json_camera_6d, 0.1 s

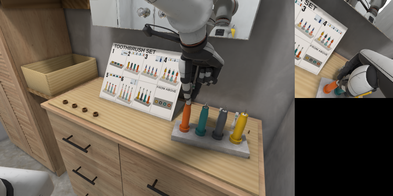R 142 -13 563, -2 88 48, 61 -37 70, 0, tips 23 59 176, 34 77 179, 9 75 177, -14 61 80, -32 60 72. Camera 455, 2 -87 -49
{"arm": {"position": [0.142, -0.013, 0.563], "rotation": [-0.795, -0.300, 0.527, 0.606, -0.371, 0.704], "gripper": 0.000, "thumb": [0.023, 0.059, 0.176], "index": [0.034, 0.077, 0.179], "middle": [0.009, 0.075, 0.177], "ring": [-0.014, 0.061, 0.080], "little": [-0.032, 0.060, 0.072]}}

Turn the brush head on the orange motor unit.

{"arm": {"position": [0.143, -0.013, 0.563], "rotation": [-0.917, -0.210, 0.338, 0.398, -0.438, 0.806], "gripper": 0.001, "thumb": [0.022, 0.064, 0.174], "index": [0.033, 0.074, 0.177], "middle": [0.009, 0.074, 0.177], "ring": [-0.015, 0.061, 0.079], "little": [-0.031, 0.060, 0.072]}}
